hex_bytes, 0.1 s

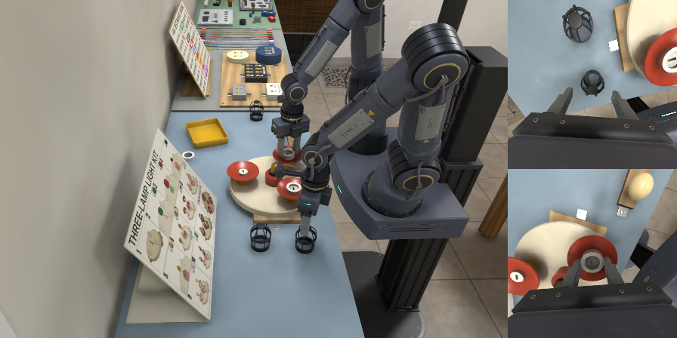R 129 754 1075, 0 100 0, 92 0 39, 42. L 160 751 755, 0 100 0, 33 0 94, 74. Base. Camera 854, 1 61 79, 100 -2 0

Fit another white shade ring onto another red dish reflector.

8008008007FA7F9A97B8880080080080080080053C800800800
